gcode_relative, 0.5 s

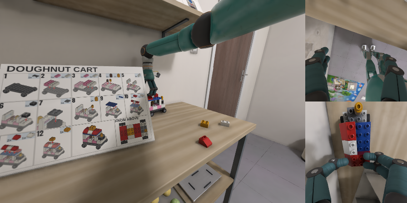R 598 -469 113, 0 1 -100, -98 18 0, 31, tips 0 -25 130, 12 23 129, -12 22 129. L 363 294 221, 1 0 -100, 0 -100 0, 126, tips 0 75 145, 12 -74 147, -12 -74 147. Base. Head -46 15. Camera 168 -65 238, 67 -69 -26, -72 -70 0

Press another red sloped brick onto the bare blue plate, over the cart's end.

T1 G91 G1 X0.1 Y0.0 Z38.3 A0.0 B0.0 C0.0 S33.9
T1 M100 (thumb) 0.0 2.8 -0.4
T1 M100 (index) 0.0 -3.6 -1.6
T1 M100 (middle) 0.0 -1.4 -0.7
